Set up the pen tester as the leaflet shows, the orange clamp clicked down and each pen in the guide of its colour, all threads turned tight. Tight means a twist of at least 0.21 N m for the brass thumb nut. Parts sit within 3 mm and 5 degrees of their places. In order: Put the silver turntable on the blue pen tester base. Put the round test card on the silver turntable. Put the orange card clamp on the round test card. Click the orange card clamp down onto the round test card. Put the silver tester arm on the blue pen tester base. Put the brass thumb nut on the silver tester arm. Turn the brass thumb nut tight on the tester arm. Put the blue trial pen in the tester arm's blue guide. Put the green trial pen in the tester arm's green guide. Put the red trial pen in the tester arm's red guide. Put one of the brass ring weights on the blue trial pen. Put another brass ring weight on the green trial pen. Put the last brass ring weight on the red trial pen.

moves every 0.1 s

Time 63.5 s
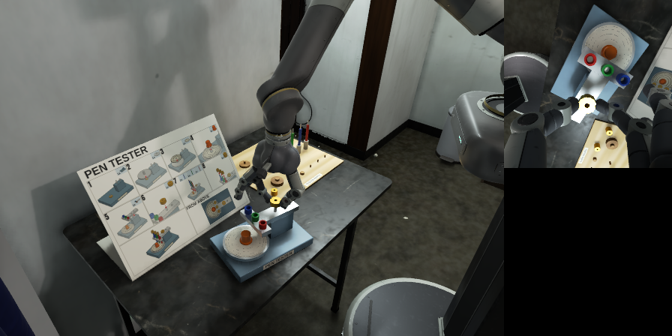C534 R516650435499600499413500549023t500474675i530595676m500521677r470602674e571503464

R500510501
R501510501
R500507499
hold
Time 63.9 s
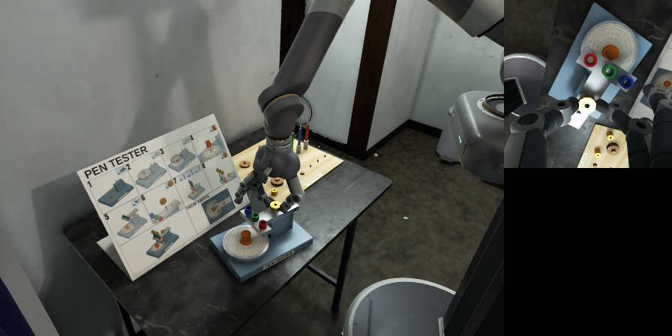C534 R516653435498600499413499549023t500474675i530595676m500520677r470602674e570506465

R500500500
hold
R500500500500503500500
R500500500501515499500
R500500500501528498500
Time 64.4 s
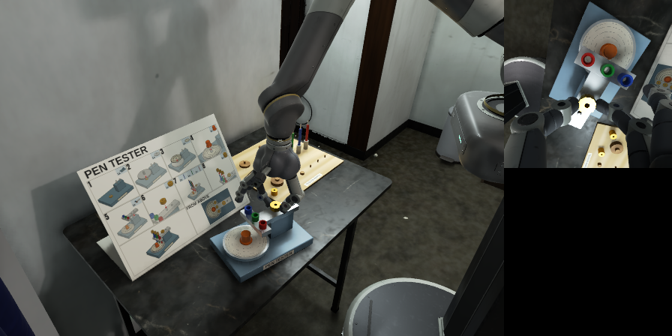C534 R516653435499600499418499558023t500474675i530595676m500520677r470602674e569505463

R500500500501541499500
R500501500500550500500
R500501500500554500500e497495485
R500500500500555500500
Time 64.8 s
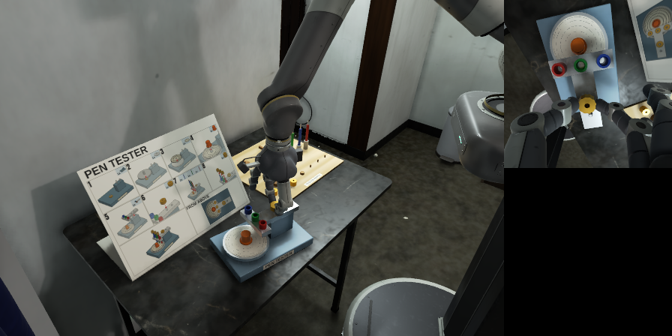C534 R516653435500600500477500597023t500474675i530595676m500521677r470602674e568503456

R500501500500556500500
R500501500500556500500
R500500500500555500500
R500501500500554500500t500518493m500472488r500506497e498497481
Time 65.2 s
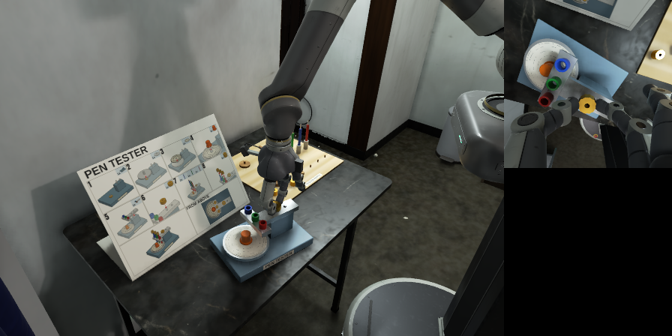C534 R516653435500600500560500580023t500474675i530595676m500520677r470602674e567500446

R500501499500547500500t500507498m500489497r500502499
R500501500500537500500t500499500m500501500r500499500e498498480
R500501500500521500500t500498500m500502500
Rt500497500m500502500
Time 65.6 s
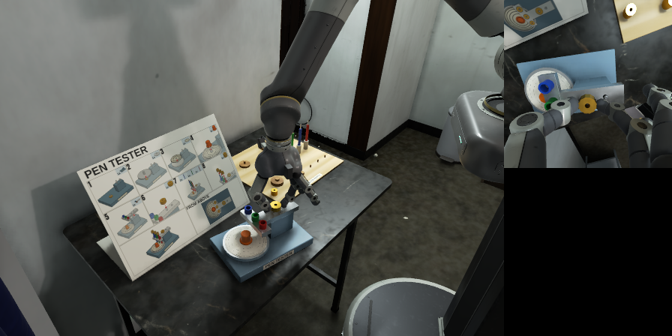C534 R516653435500600500593500536027t500473675i530595676m500523678r470602674e566499439

Rt500497500m500501500
Rt500497500i500505497m500503500r500505498
R500500500500498500500t500499500
R500499500500488500500t500501500i500512494m500503500r500509494e500500497
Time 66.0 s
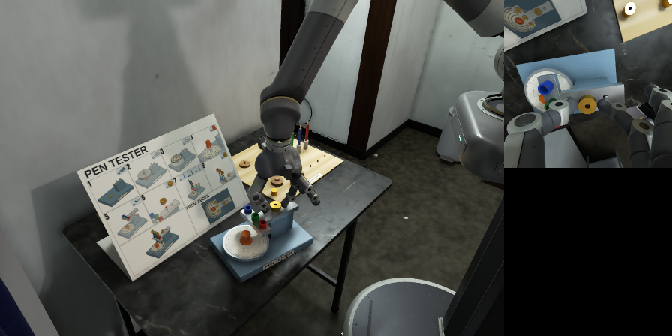C534 R516653435500600500593500537033t500470675i530598674m500526678r470604672e566499439

R499499500500475500500t500501500i500514492r500513491
R499499499500462500500t500500501i500519488r500513490
R500499500500452500500i500517489m500501500r500513490
R500499501500448500500i500513491r500509493
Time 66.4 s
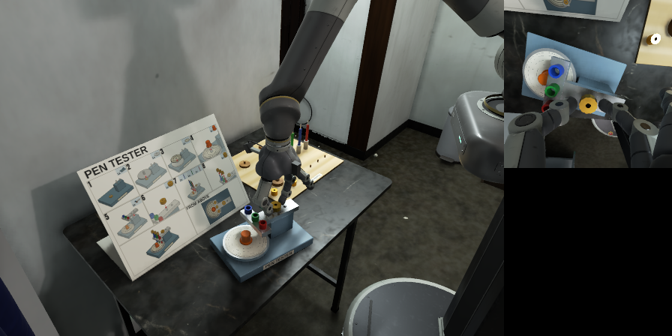C534 R516653435500600500560500580034t500470676i530617663m500527678r470618663e567499442

R500500500500448500500r500506495
R500500500500448500500i500503497
R500500500499448500500r500501499e502506524
R500500500499449500500i500501499r500503497
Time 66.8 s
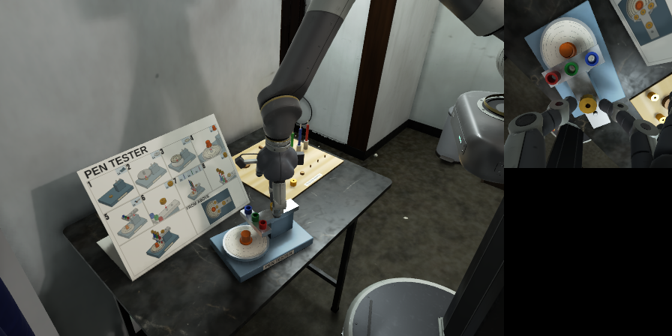C534 R516653435500600500482500598035t500470676i530623658m500528678r470622659e567501451

R500500501500449500500
R500500500500448500500e502507520
R501500499500448500500
R500500500500449500500
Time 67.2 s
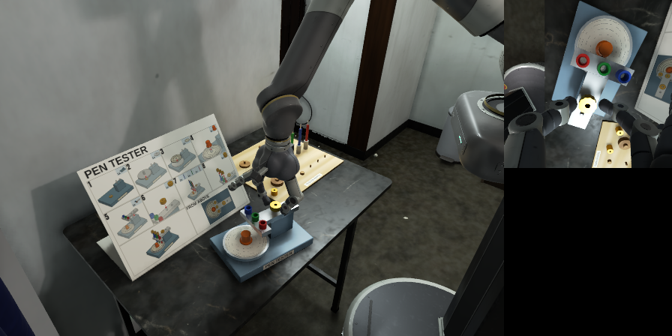C534 R516653435500600500417500555035t500470676i530625657m500528678r470622659e568504459

R500500500500448500500
R500500500500448500500e503509519
R500500500500449500500
R500500501500450500500
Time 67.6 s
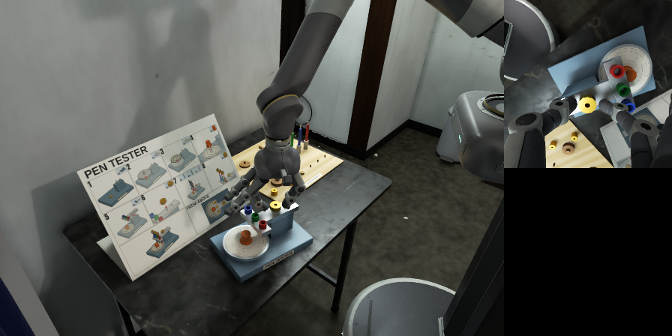C534 R516653435500600500402500478035t500470676i530624657m500528678r470622659e570507467

R500500500500450500500
R500500500500450500500
R500500500500451500500e502509513
R500500500500451500500
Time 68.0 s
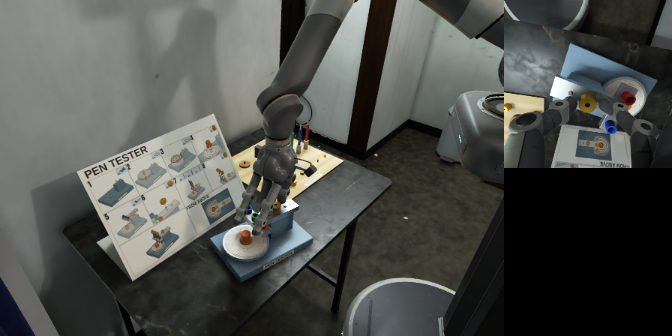C534 R516653435500600500446500416035t500470676i530624657m500528678r470622659e571510472

R500500500500451500500t500501500m500499500r500503497
R501501500500456500500t500506500m500495500
R500501499500463500500
R500501500500476500500m500495500r500503497
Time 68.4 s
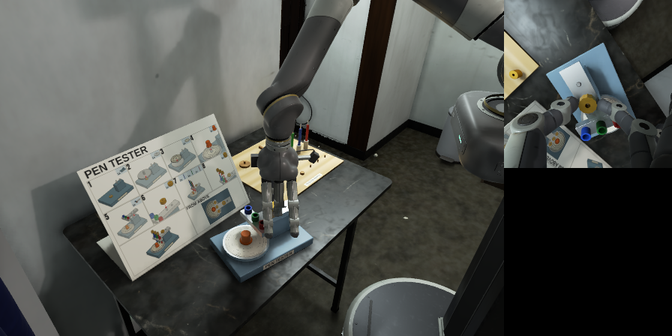C534 R516653435500600500511500401028t500473676i530624657m500525678r470622660e571513475

R500500500500491500500t500503499i500499501m500496499r500503498
Rt500508497i500494505m500488496r500499500
Rt500513495i500493506m500480492r500495504
Rt500512495i500492506m500483493r500492506
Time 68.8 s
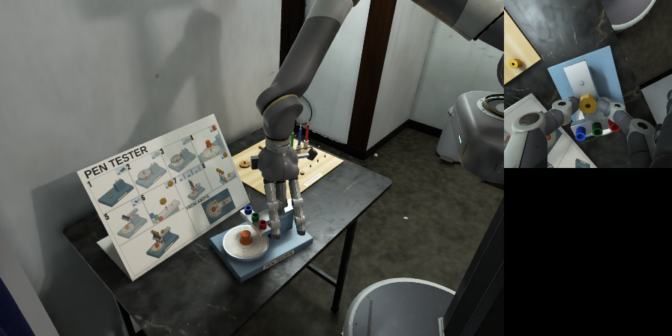C534 R516653435500600500519500402025t500475676i530620661m500523678r470620660e571513476

R500500500500508500500t500513496i500492506m500482494r500492506e500501501
R500500500500521500500i500492506r500492506
R500499500500534500500i500492505m500481493r500492505e497490486
R500500500500544500500t500513496i500492505r500492505
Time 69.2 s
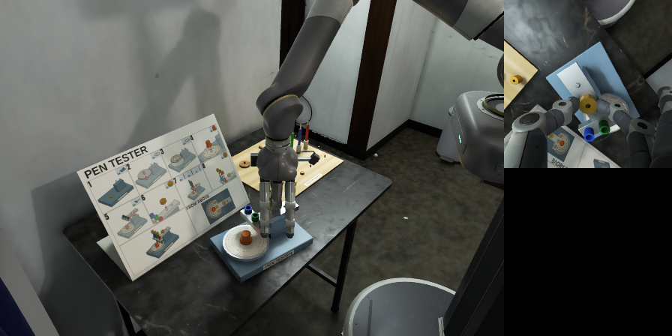C534 R516653435500600499489499401024t500476676i530611668m500523678r470611668e571511473

R500500499500549500500t500512496i500492505m500482493r500492505
R500499500500550500500t500512496i500492505m500483494r500492505
R500500500500550500500t500511496i500492505m500484494r500492505
R500500500500551500500
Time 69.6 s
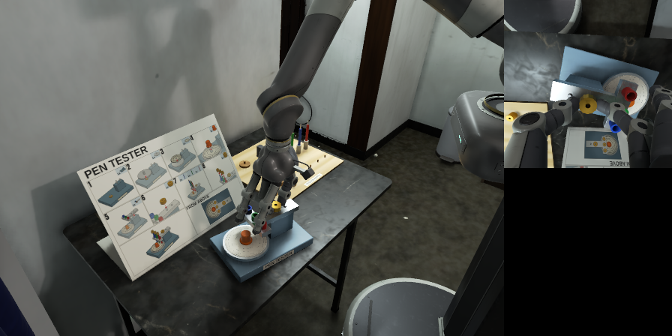C534 R516654435500600500423500437024t500475676i530601673m500522677r470601674e569507466

R500500500500551500500i500496502m500484495r500496502
R500500500500552499500r500499500
R500500500500552499500r500499500e498495486
R500500500500552500500i500498500r500499500
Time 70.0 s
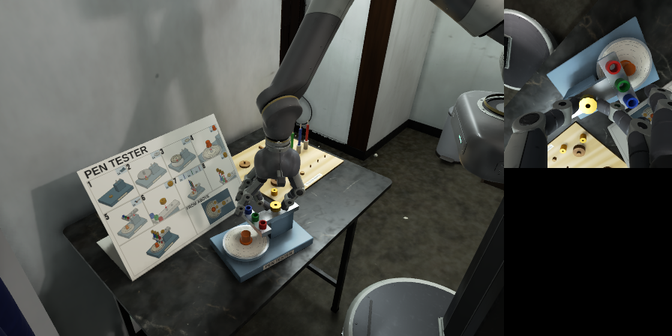C534 R516654435500600500401500512024t500475676i530597675m500522678r470598675e568504459

R500500500500552500500r500497501
R500500500500552500500i500498501
R500500500500552500500e498495483
R500500500500551500500
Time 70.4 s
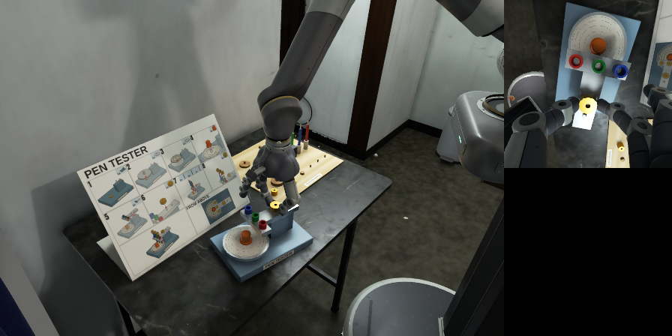C534 R516654435500600500441500581024t500475676i530596676m500523678r470595676e567501451

R500500500500551500500
R500500500500552500500
R500500500500552500500
R500500500500552500500t500510497m500485495e498498482
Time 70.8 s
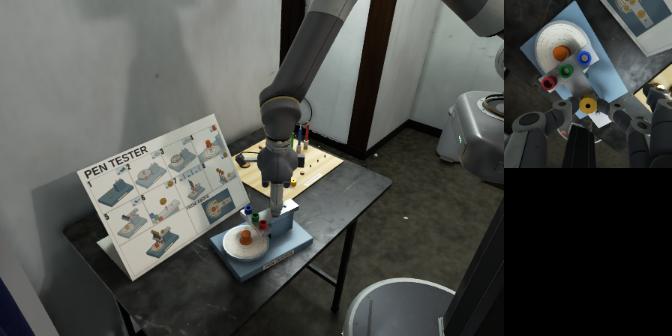C534 R516654435500600500517500599024t500475676i530595676m500523678r470595676e566500442

R500500500500552500500
R500500500500552500500
R500500500500548500500t500506498m500492497
R500500500500539500500t500501500m500499500
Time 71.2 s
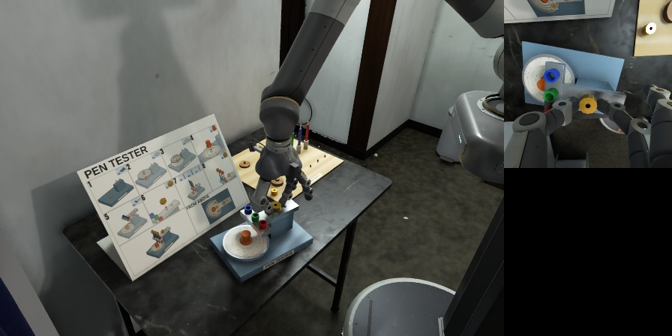C534 R516654435500600500582501557025t500475676i530595677m500523678r470595676e566499433

R500500500500526500500t500499500m500501500e499501492
R500500500500511500500t500497500m500502500
Rt500496500m500503500
hold
